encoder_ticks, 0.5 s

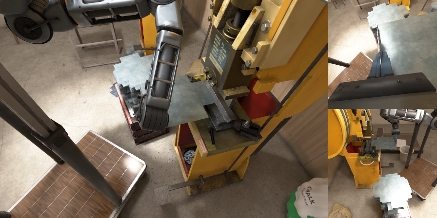R joints 51 100 122 114 -110 -102 -24, 377 -332 822, 53 56 -64, 72 -69 -2, 5. Torso joints 234. Camera 30 -631 1373, 53 32 -79, 51 -86 -1
2627,3186,3436,3342,801,885,1774,5,234

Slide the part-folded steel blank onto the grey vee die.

2659,3196,3453,3302,798,891,1793,0,233
